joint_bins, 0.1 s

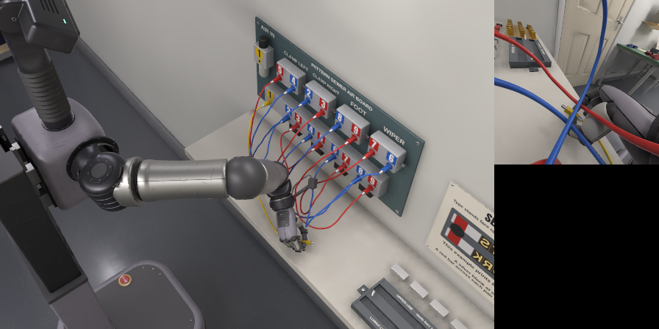R joints 104 44 30 95 77 82 26, 432 -382 23, 33 -41 -85, -79 -62 0, 1, tips 14 27 90, 16 45 91, 6 37 54, -8 34 49. Torso joints 769. Base. Camera -102 -914 1269, 36 52 -77, 80 -60 -4

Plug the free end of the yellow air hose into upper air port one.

128 128 128 128 128 128 128 0 128 128 128 128 128 128 128 129 127 128 128 128 128 128 128 128
